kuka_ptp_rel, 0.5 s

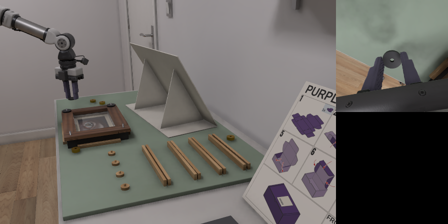R joints -72 104 110 119 87 66 113, 641 125 73, 0 1 -100, 39 -92 0, 31. Torso joints 685. Base. Camera 61 -1201 456, 60 73 -32, 76 -65 -4

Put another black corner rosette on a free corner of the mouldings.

PTP_REL {A1 7.95, A2 1.82, A3 -2.46, A4 12.33, A5 2.34, A6 0.62, A7 -20.82}
GRIP(0.1)
